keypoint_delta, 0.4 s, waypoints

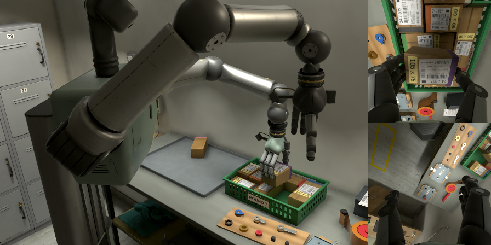R 281 392 803, 0 100 0, 18 0 98, 126, tips 0 -75 145, 23 74 147, 0 74 147, -23 74 147. L 319 718 1233, 0 100 -1, 77 0 64, 97, tips 0 60 145, 23 -55 147, 0 -55 147, -23 -55 147. Base. Camera 869, -3 37 93, 100 7 0

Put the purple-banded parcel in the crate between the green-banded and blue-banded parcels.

R499499500500501501500501501 L518526478483499497517501503t500488501i500505501m500506501r500506501 B500500500
